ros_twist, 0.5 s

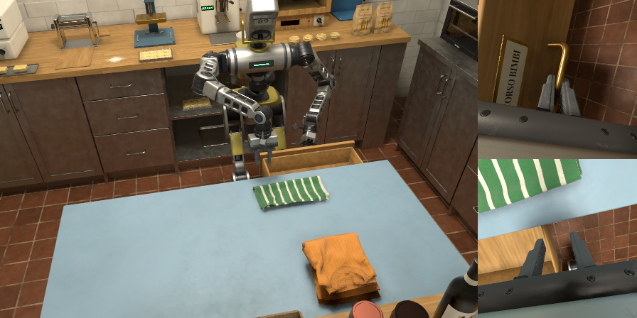R 561 -92 893, 10 0 -99, 0 -100 0, 40. L 336 163 694, 67 -38 -64, -69 -1 -72, 10. Base. Camera 1832 -397 1932, -78 12 -62, 18 98 -2

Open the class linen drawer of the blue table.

right_twist: {linear: {x: 0.000, y: 0.000, z: 0.000}, angular: {x: 0.00, y: 0.00, z: 0.00}}
right_gripper: {position: 0.040}
left_twist: {linear: {x: -0.025, y: 0.000, z: 0.000}, angular: {x: 0.00, y: 0.00, z: 0.00}}
left_gripper: {position: 0.005}
cmd_vel: {linear: {x: 0.000, y: 0.000}, angular: {z: 0.000}}
